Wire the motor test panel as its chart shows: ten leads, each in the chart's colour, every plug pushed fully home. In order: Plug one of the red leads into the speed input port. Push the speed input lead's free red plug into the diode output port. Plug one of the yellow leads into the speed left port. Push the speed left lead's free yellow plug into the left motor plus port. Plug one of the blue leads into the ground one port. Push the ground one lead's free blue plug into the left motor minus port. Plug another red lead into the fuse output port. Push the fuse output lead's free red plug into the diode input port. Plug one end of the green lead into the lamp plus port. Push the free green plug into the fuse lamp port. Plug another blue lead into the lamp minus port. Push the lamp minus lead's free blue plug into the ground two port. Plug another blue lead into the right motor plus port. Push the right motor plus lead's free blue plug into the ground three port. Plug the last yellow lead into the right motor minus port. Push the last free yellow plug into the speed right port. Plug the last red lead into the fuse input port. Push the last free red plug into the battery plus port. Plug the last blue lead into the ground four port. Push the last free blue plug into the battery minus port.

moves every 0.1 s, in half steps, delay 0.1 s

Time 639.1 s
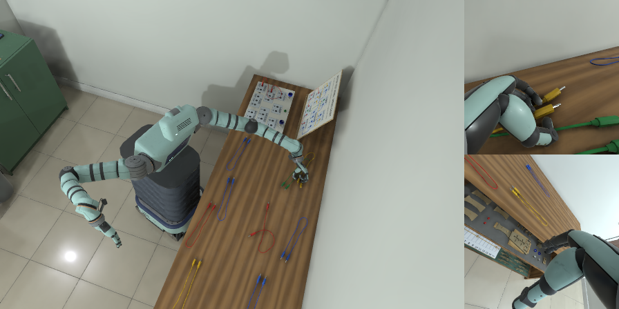C555 R392853377490599489580501440081t513490603i518589604m503590605e333837446 L627901483468572438411500546014t514479590i514442591m506463561e556866556

hold
Lm499500502
hold
Lm500500503
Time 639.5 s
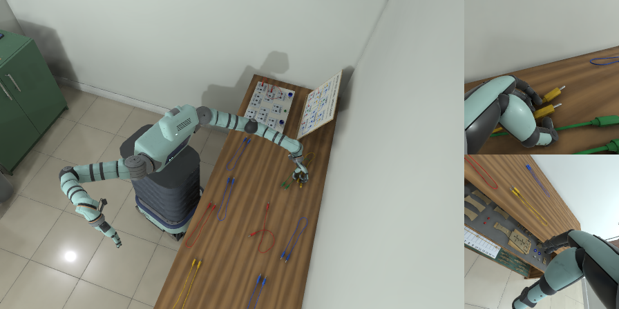C555 R392853377490599489580501440081t513490603i518589604m503590605e333837446 L627901483468572438411500546014t514479590i514442591m505463561e556866556

Lt501499501i500501501
Lt501496500i500505500m500500502
Lt501495500m500500501
Li500505500
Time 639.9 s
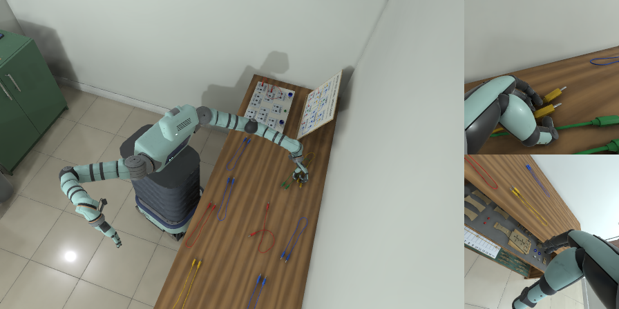C555 R392853377490599489580501440081t513490603i518589604m503590605e333837446 L627901483468572438411500546011t514478590i514444592m505464562e556866556

Li501505500
Lt500498500
Lt500498500i501505500
Lt499501500i500505500
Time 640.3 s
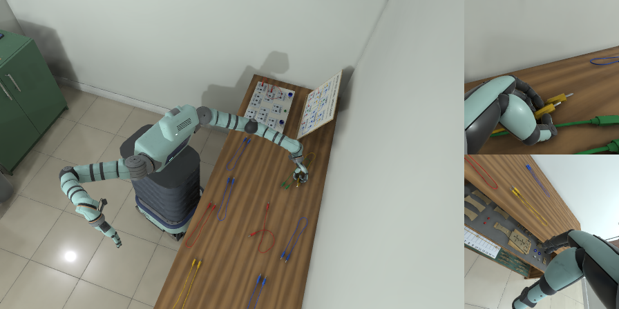C555 R392853377490599489580501440081t513490603i518589604m503590605e333837446 L627901483468572438411500546005t515474590i515449591m505464562e556866556

Lt500503500i500505500
Li500505500
Li501505500
Lt500492498i501506497m500500499
